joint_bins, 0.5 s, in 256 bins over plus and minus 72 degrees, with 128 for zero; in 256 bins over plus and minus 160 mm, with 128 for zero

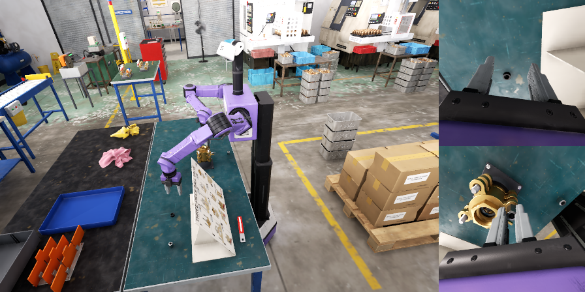R joints 94 11 85 123 -58 -101 6, 265 47 158, 0 1 -100, -68 -73 -1, 16. L joints 144 52 4 104 -47 -59 108, 460 419 101, -1 0 -100, -96 27 1, 57. Torso joints 819. Base. Camera 236 1339 982, -3 -83 -55, -100 8 -6

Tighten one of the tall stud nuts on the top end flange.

148 125 117 128 133 151 222 1 129 128 128 128 128 127 128 154 126 128 128 128
